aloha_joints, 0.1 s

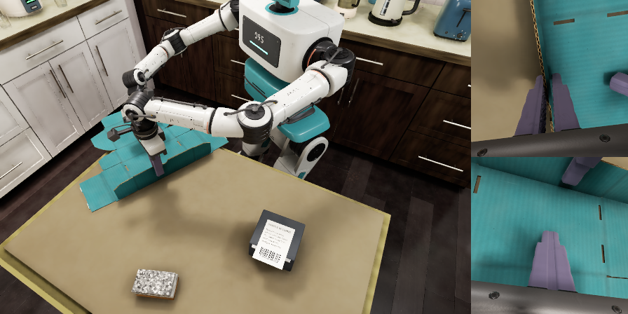R joints 60 32 -64 82 -92 59 -58, 563 -29 880, 17 65 -74, 97 1 23, 0. L joints 83 11 -82 58 81 -92 50, 577 78 904, 0 0 -100, 8 -100 0, 9. Torso joints 362. Base. Camera 675 717 1632, -35 -57 -75, -85 52 0
[1.452, 0.192, -1.427, 1.004, 1.414, -1.610, 0.881, 0.07, 1.040, 0.555, -1.118, 1.427, -1.597, 1.034, -1.019, 0.00, 0.362, 0.000, 0.000, 0.000]

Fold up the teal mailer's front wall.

[1.451, 0.187, -1.428, 0.993, 1.414, -1.606, 0.876, 0.00, 1.032, 0.542, -1.127, 1.407, -1.604, 1.029, -1.026, 0.00, 0.362, 0.000, 0.000, 0.001]
